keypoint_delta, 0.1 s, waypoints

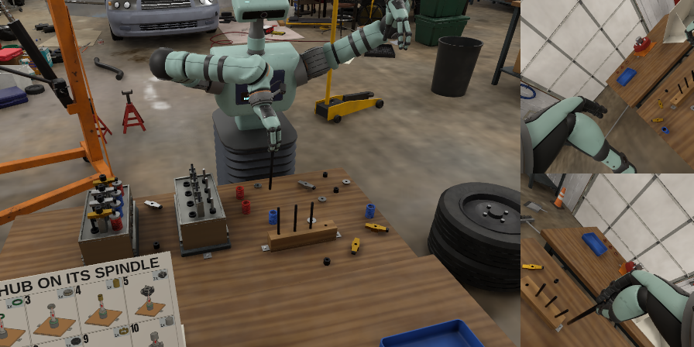R 29 509 940, 1 100 -1, 30 -1 -95, 0, tips 13 34 104, 21 46 106, 5 42 105. L 389 298 1193, 0 100 0, -25 0 97, 81, tips 13 10 103, 18 -89 104, 3 -90 105. Base. Camera 834, 0 53 85, 100 1 0

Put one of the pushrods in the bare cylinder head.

R446496491500499503498499502t500505498i499496499m500501499 L500500500500499500501499500 B500501500
